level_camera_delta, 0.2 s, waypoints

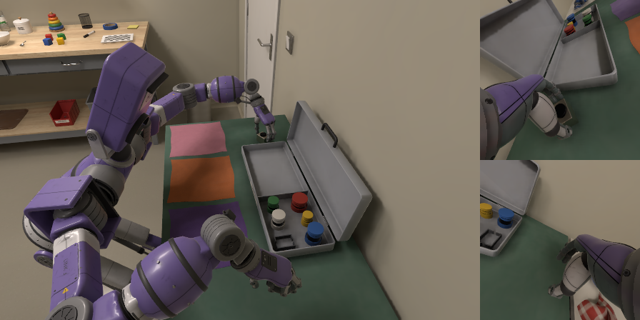R 73 660 341, 0 100 0, 100 0 -8, 57, tips 15 11 124, 24 83 125, 7 83 125, -10 40 66. L 106 777 1113, 0 100 0, -66 0 75, 61, tips 15 -9 124, 24 -85 125, 7 -85 125, -10 -40 66. Base. Camera 1613, 0 64 77, 100 0 0

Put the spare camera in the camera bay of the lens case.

R500500500500500500501t500500500i500500500m500500500r500500500 L500500500500500500499t500498500i500501500m499501500r500500500 B500500500
